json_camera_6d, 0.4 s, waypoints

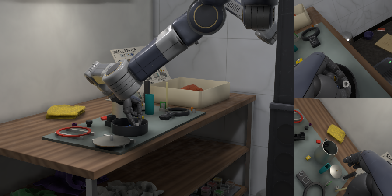R 149 -238 1820, 1 98 19, -98 -3 18, 96, tips 15 -12 123, 21 106 124, 4 106 125, -13 107 122, -28 104 102. L -38 92 1592, 26 96 -5, -69 15 -71, 3, tips 15 -33 124, 16 -56 126, 6 -45 63, -10 -42 56, -22 -41 51. Base. Camera 456, -1 -98 -20
{"right": {"position": [0.149, -0.238, 1.820], "rotation": [-0.183, 0.191, -0.964, -0.983, -0.028, 0.181], "gripper": 0.096, "thumb": [0.015, -0.012, 0.123], "index": [0.021, 0.106, 0.124], "middle": [0.004, 0.106, 0.125], "ring": [-0.013, 0.107, 0.122], "little": [-0.028, 0.104, 0.102]}, "left": {"position": [-0.038, 0.092, 1.592], "rotation": [0.679, -0.220, -0.701, -0.686, 0.153, -0.712], "gripper": 0.003, "thumb": [0.015, -0.033, 0.124], "index": [0.016, -0.056, 0.126], "middle": [0.006, -0.045, 0.063], "ring": [-0.010, -0.042, 0.056], "little": [-0.022, -0.041, 0.051]}, "base": [0.000, 0.000, 0.000]}

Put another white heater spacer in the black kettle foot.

{"right": {"position": [0.149, -0.238, 1.820], "rotation": [-0.183, 0.192, -0.964, -0.983, -0.028, 0.181], "gripper": 0.096, "thumb": [0.015, -0.012, 0.123], "index": [0.021, 0.106, 0.124], "middle": [0.004, 0.106, 0.125], "ring": [-0.013, 0.107, 0.122], "little": [-0.028, 0.104, 0.102]}, "left": {"position": [-0.036, 0.096, 1.594], "rotation": [0.679, -0.216, -0.701, -0.686, 0.154, -0.712], "gripper": 0.000, "thumb": [0.017, -0.046, 0.120], "index": [0.018, -0.044, 0.121], "middle": [0.006, -0.045, 0.063], "ring": [-0.010, -0.042, 0.056], "little": [-0.022, -0.041, 0.051]}, "base": [0.000, 0.000, 0.000]}
